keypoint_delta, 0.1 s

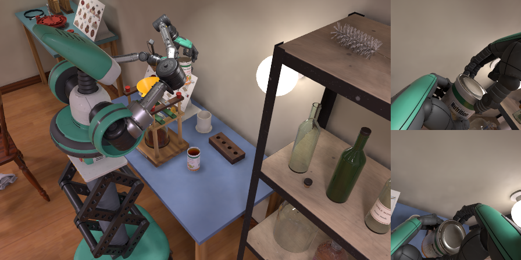R -47 813 1437, 0 100 -8, 95 2 31, 69, tips 16 5 124, 24 90 125, 6 89 126, -10 43 56, -22 42 51. L -50 870 1431, 59 21 -78, -79 0 -61, 58, tips 17 -14 124, 20 -88 127, 4 -87 126, -13 -86 122, -28 -86 110. Base. Camera 2045, 0 66 75, 100 -1 0

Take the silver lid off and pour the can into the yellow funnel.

R500500500491500497509500503t500494500i500503500m500504500r500499503l500499502 L500500500511501509488501491t500472494i500506500m501516498r501503500 B500500500
